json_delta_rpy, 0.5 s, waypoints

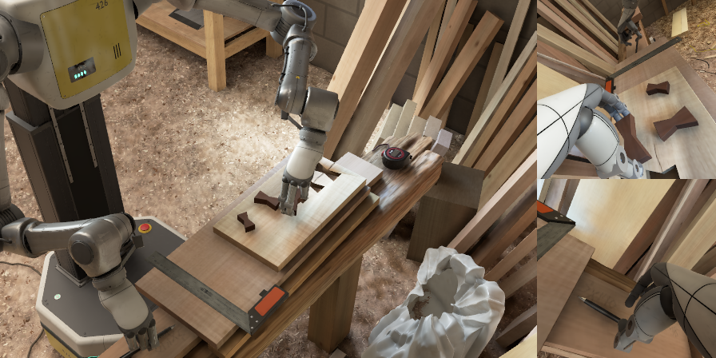R 570 -325 805, 0 0 -100, 97 -24 0, 11, tips 17 32 122, 18 70 124, 7 47 80, -11 43 71. L 604 147 869, 0 0 -100, -27 96 0, 71, tips 11 -7 134, 26 -93 136, 7 -94 135, -11 -46 60. Base. Camera 1196 -716 1893, -45 58 -68, 79 62 1

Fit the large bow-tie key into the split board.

{"right": {"position": {"x": -0.2, "y": 0.3, "z": 0.3}, "thumb": {"thumb_x": -0.4, "thumb_y": 0.7, "thumb_z": -0.6}, "index": {"index_x": -0.1, "index_y": 0.2, "index_z": 0.0}, "middle": {"middle_x": -0.1, "middle_y": 0.2, "middle_z": -0.4}, "ring": {"ring_x": 0.4, "ring_y": 0.3, "ring_z": 0.1}}, "left": {"position": {"x": -6.5, "y": 49.0, "z": -0.8}, "rotation": {"roll": 0.0, "pitch": 0.3, "yaw": 20.6}, "grip": 0.54, "thumb": {"thumb_x": 1.0, "thumb_y": -24.0, "thumb_z": -2.0}, "index": {"index_x": -1.1, "index_y": 12.4, "index_z": -0.3}, "middle": {"middle_x": -0.3, "middle_y": 11.4, "middle_z": -1.3}, "ring": {"ring_x": 0.0, "ring_y": 0.0, "ring_z": -0.1}}, "base": {"forward": 0.0, "left": -0.1, "turn_left": 0.0}}
